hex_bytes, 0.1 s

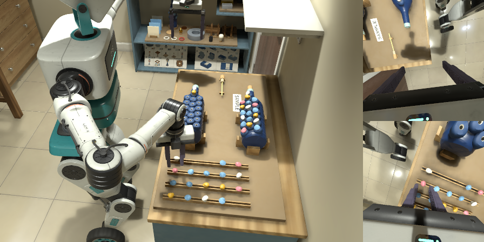R -24 896 712, 0 100 0, 99 0 13, 36. L 26 734 1360, 0 100 0, -99 0 11, 128. Base. Camera 988, 0 69 72, 100 0 0

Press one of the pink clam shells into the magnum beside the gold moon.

7F47FE838800800800B71800800800800800800000800800800
